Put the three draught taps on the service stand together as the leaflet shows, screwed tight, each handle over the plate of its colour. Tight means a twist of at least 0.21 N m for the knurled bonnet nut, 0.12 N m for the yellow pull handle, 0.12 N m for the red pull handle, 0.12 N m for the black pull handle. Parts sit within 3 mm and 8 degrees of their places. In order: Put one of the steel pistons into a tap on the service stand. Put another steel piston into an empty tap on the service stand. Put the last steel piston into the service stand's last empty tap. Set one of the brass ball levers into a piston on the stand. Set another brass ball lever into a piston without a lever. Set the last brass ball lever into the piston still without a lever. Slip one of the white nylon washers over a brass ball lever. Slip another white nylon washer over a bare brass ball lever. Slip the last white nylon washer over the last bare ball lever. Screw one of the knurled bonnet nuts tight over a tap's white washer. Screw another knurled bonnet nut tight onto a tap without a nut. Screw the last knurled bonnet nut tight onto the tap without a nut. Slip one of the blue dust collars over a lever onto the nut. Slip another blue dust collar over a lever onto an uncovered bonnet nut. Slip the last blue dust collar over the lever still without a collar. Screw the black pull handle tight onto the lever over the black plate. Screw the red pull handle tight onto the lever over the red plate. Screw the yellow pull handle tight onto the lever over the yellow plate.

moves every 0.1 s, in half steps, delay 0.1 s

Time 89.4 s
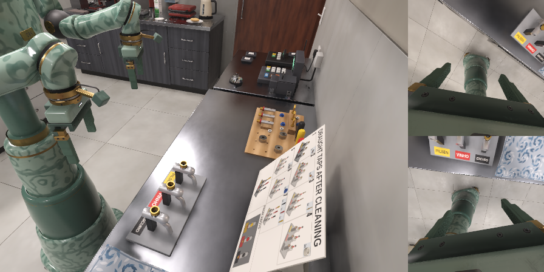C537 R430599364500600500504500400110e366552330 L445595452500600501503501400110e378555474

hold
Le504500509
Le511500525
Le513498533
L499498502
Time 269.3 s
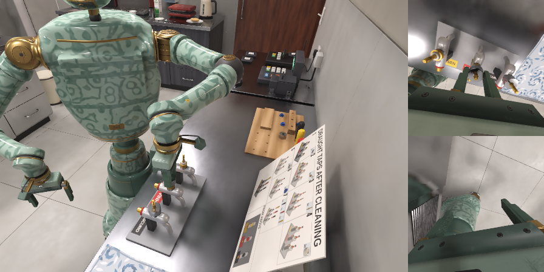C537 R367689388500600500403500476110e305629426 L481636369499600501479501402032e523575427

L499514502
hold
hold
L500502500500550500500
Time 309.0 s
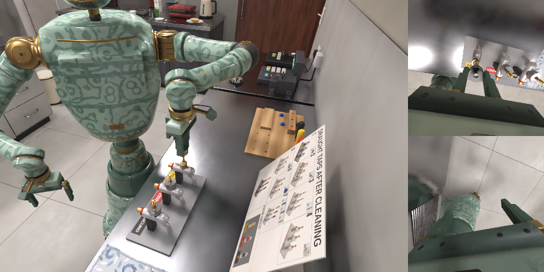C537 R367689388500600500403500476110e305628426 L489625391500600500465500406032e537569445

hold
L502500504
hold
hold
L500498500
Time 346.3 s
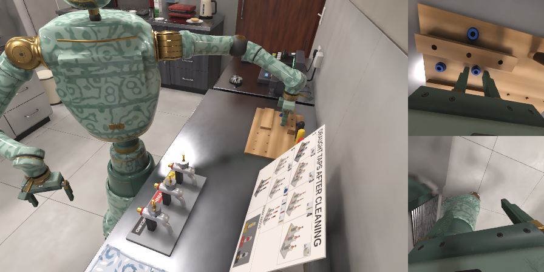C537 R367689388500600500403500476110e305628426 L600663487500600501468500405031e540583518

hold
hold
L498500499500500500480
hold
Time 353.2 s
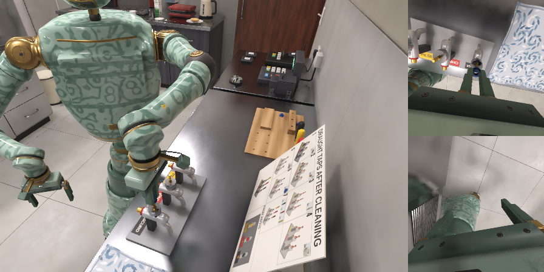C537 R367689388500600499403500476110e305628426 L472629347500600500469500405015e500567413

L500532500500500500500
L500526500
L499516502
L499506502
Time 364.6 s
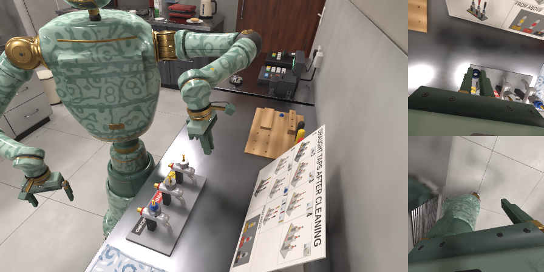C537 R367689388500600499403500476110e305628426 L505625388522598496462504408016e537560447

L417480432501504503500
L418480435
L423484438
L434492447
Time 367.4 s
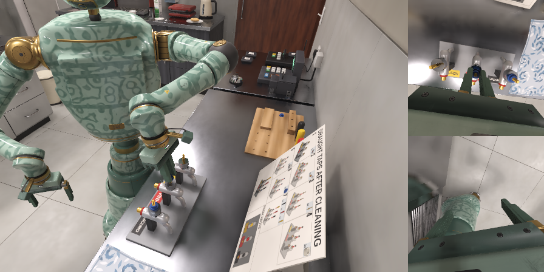C537 R367689388500600500403500476110e305628426 L482633369520598496460505409016e517563423

L501512503
hold
L500500500
hold
hold
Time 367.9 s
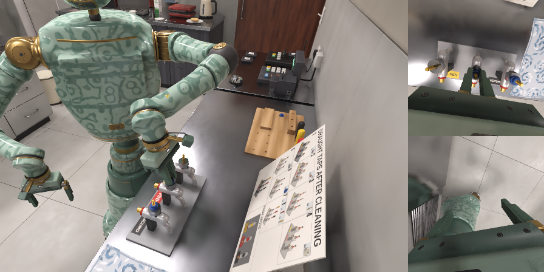C537 R367689388500600500403500476110e305628426 L482634369520598496460505409016e517564423

L500500500500500500515
hold
hold
hold
L501488503
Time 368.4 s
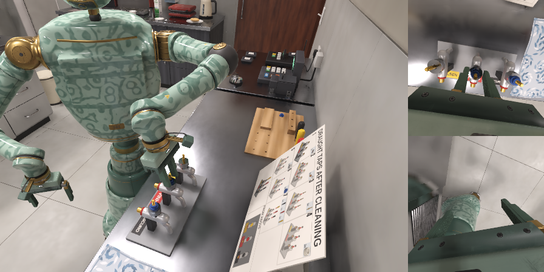C537 R367689388500600500403500476110e305628426 L482635369520598496460505409031e517564423

L501468503
L511448513
L527432532
L548440552501498503500
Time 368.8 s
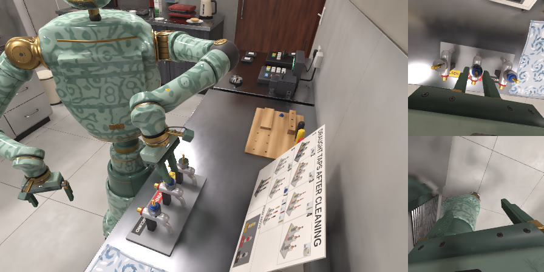C537 R367689388500600500403500476110e305628426 L483627371520598496460505409031e520558427

L566472572
L576502583501498503500
L577518585501498503500
L575522584
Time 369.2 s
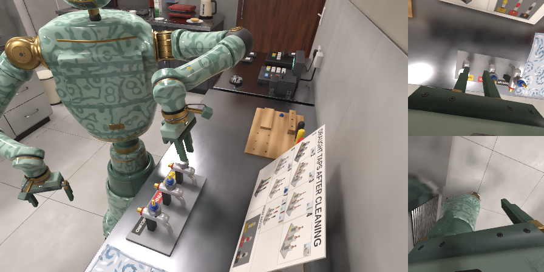C537 R367689388500600500403500476110e305628426 L497622386518598495460503408031e535558445

L575524584503498502500
L577526585503498502500
L578526584501496503500
L577524585
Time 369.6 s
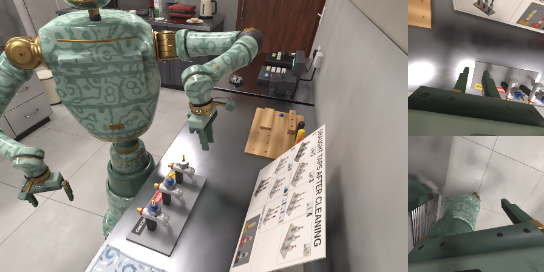C537 R367689388500600500403500476110e305628426 L510626401517598496461503408031e543563461

L577524585502498501500
L575524584502498501500
L575524584502498501500
L577524585502498501500
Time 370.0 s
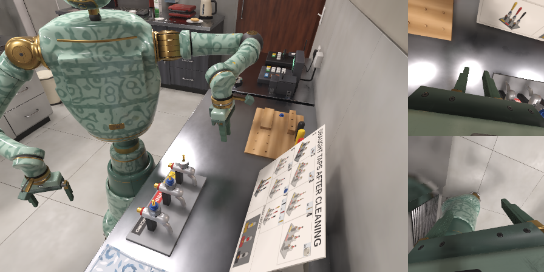C537 R367689388500600500403500476110e305628426 L526632419515599496463502407031e548571486

L577524585501498503500
L576524583501498503500
L576524583502498501500
L576524583502498501500e464530581
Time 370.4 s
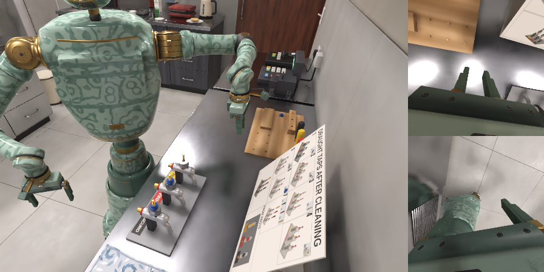C537 R367689388500600500403500476110e305628426 L542637437513599496464501407031e544578510

L575524584e460530574
L575524584502498501500e460532563
L575522584502498501500e462526556
L575522582499498502500e467526541
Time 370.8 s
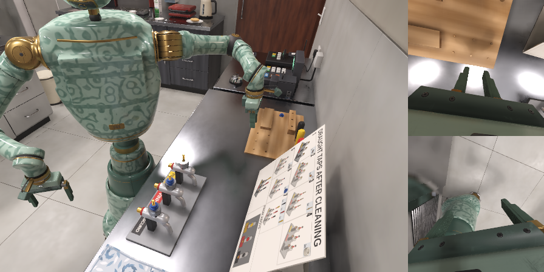C537 R367689388500600500403500476110e305628426 L560642457511599497465501406031e534586529

L575522582e471522534
L576522583502498501500e476520525
L576524583502496501500e482522515
L576522580e489518507
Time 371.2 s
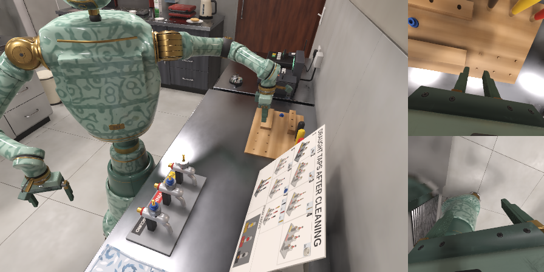C537 R367689388500600499403500476110e305628426 L576647475509600497466500406031e528591535

L576522583500498500500e496518500
L576520583500498500500e502516492
L576522583502498501500e507516484
L574522579
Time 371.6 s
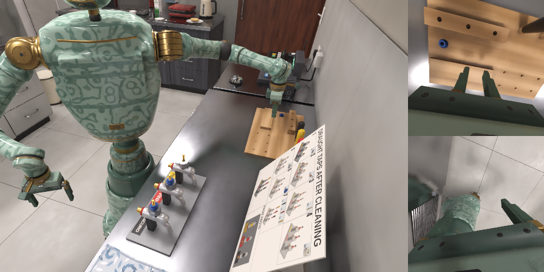C537 R367689388500600499403500476110e305628426 L592653492508600497468499405031e528595533

L567522570501498498500
L553524552501498498500
L531526530
L515520514
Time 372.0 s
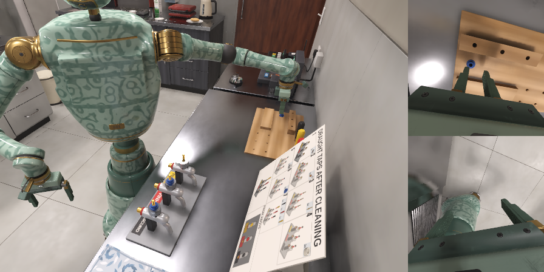C537 R367689388500600500403500476110e305628426 L603658505506600497468499405031e531595529

hold
hold
hold
hold
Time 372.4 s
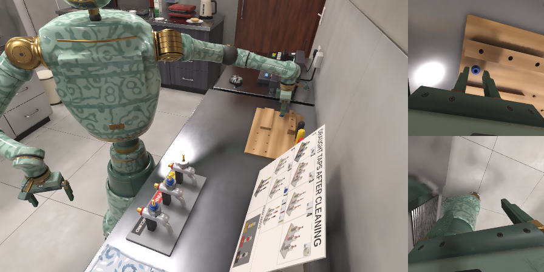C537 R367689388500600500403500476110e305628426 L605660507507600498468500405031e532596528

hold
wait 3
L498506499
L498514499
L499516502
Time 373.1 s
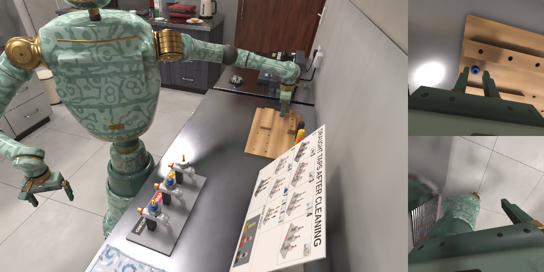C537 R367689388500600500403500476110e305628426 L604662507507600498468500405031e532596527

L499512502
L500506500
L500502500
hold
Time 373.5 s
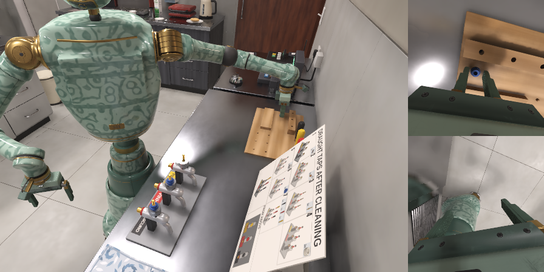C537 R367689388500600500403500476110e305628426 L604664507507600498469500405031e532597527

L500500500501500498480
hold
L499498502
hold
L500498500
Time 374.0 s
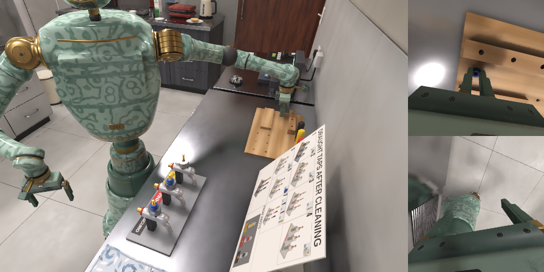C537 R367689388500600500403500476110e305628426 L604664507508600498468501405016e532597527

L500488500500500500495
L500478500
L500476500e498498503
L498480499
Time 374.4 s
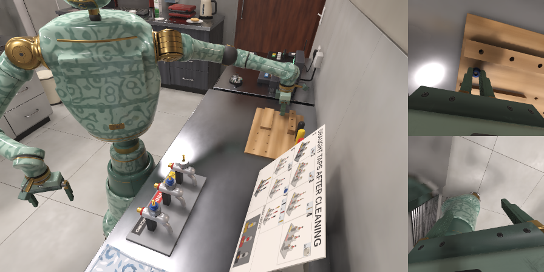C537 R367689388500600500403500476110e305628426 L605661507508600498468501405016e532596528

L500488500
hold
hold
hold
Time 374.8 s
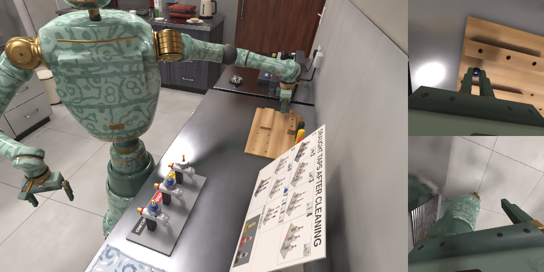C537 R367689388500600500403500476110e305629426 L605659507508600498468501405016e532596528

L492484493
L480470483
L456468460499502502500
L436472439501504503500e482492526
